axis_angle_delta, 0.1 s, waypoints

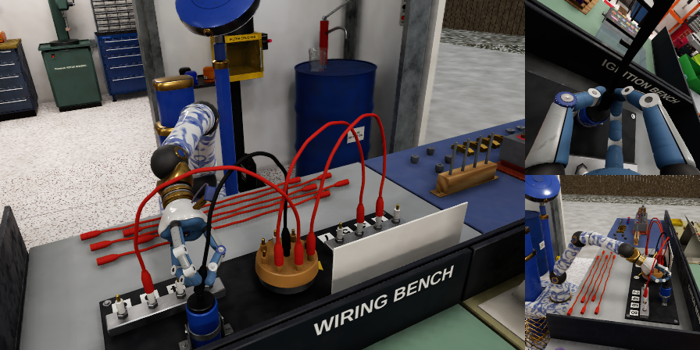R 747 -189 148, 87 -9 -48, -7 -100 5, 6, tips 0 -18 146, 8 2 143, 0 6 139. Base. Camera 1258 -284 592, -82 36 -45, 42 91 -4

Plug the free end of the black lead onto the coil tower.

position: 0.1 -0.3 -1.3; rotation: 0.22 0.96 -0.18 1.0; gripper: 2.2; thumb: 0.0 3.1 -1.9; index: -3.0 -1.4 -2.6; middle: 1.8 -1.7 -1.8
base: 0.0 0.0 0.0
